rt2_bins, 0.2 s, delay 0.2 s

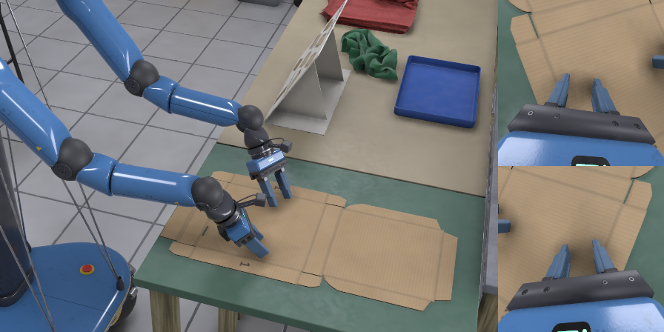R 736 -95 801, 49 30 -82, 52 -86 0, 43. L 737 93 801, 49 -30 -82, -51 -86 0, 43. Base. Camera 1056 -1324 1999, -22 77 -60, 96 30 3

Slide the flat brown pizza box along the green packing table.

0 117 128 127 128 128 128 138 117 128 128 128 128 128 139 128 128 128
